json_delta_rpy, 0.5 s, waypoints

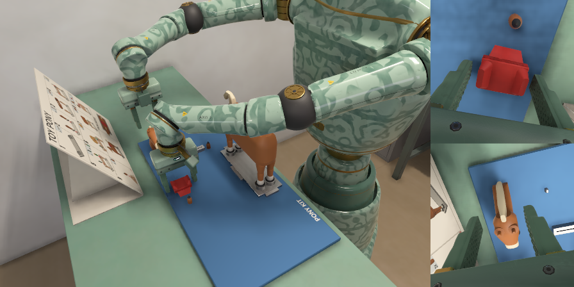R 589 -256 116, -1 0 -100, -100 0 1, 49. L 587 -45 36, 0 0 -100, 100 -5 0, 68. Base. Camera 740 539 657, -32 -70 -64, -87 48 -8

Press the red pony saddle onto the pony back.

{"right": {"position": {"x": 0.0, "y": -0.1, "z": 0.0}}, "left": {"position": {"x": -0.6, "y": -0.3, "z": -0.4}, "rotation": {"roll": 0.0, "pitch": 0.1, "yaw": -0.1}, "grip": 0.37}}
